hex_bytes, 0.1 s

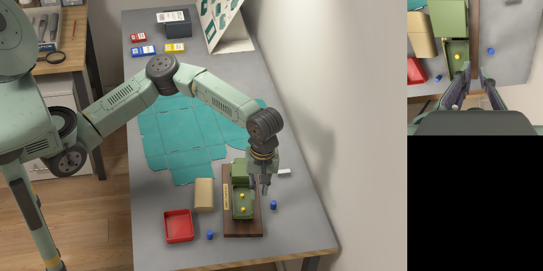R 135 1067 885, 0 100 0, 100 0 0, 18. Base. Camera 1183, -1 69 72, 100 2 0

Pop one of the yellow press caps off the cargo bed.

7B177484E800800800D9E800800800
